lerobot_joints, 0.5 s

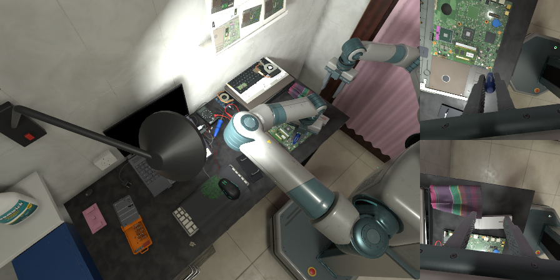R joints 67 61 -58 122 87 -106 -32, 497 -347 148, 0 0 -100, -100 1 0, 60. L joints 104 10 -106 119 96 -71 38, 434 -33 121, -1 0 -100, -92 -39 1, 19. Torso joints 627. Base. Camera 252 577 1131, 39 -27 -88, -65 -76 -5
{"right_j1.pos": 67.5, "right_j2.pos": 61.0, "right_j3.pos": -58.0, "right_j4.pos": 121.8, "right_j5.pos": 86.9, "right_j6.pos": -105.8, "right_j7.pos": -32.1, "right_grip.pos": 47, "left_j1.pos": 103.8, "left_j2.pos": 10.4, "left_j3.pos": -106.2, "left_j4.pos": 119.0, "left_j5.pos": 95.8, "left_j6.pos": -71.5, "left_j7.pos": 38.4, "left_grip.pos": 15, "t1.pos": 626.6, "forward.pos": 0.0, "left.pos": 0.0, "turn_left.pos": 0.0}

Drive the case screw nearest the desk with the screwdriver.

{"right_j1.pos": 67.6, "right_j2.pos": 61.0, "right_j3.pos": -58.0, "right_j4.pos": 121.8, "right_j5.pos": 87.0, "right_j6.pos": -105.9, "right_j7.pos": -32.0, "right_grip.pos": 47, "left_j1.pos": 106.4, "left_j2.pos": 10.0, "left_j3.pos": -109.0, "left_j4.pos": 119.3, "left_j5.pos": 96.9, "left_j6.pos": -68.1, "left_j7.pos": 106.8, "left_grip.pos": 0, "t1.pos": 625.5, "forward.pos": 0.0, "left.pos": 0.0, "turn_left.pos": 0.0}
